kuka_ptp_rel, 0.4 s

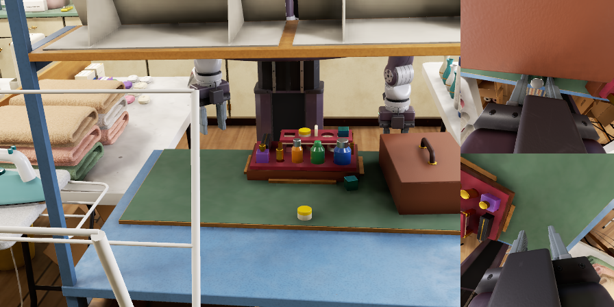R joints -4 21 56 66 0 36 -35, 467 -158 159, 0 0 -100, 63 -78 0, 45. L joints 32 49 33 106 1 -8 -31, 298 338 29, 0 0 -100, 3 -100 0, 38. Torso joints 837. Base. Camera 1955 171 750, -90 -17 -40, -16 98 -6

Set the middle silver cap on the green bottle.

L: PTP_REL {A1 -0.07, A2 0.28, A3 0.05, A4 -0.26, A5 0.03, A6 -0.02, A7 0.04}
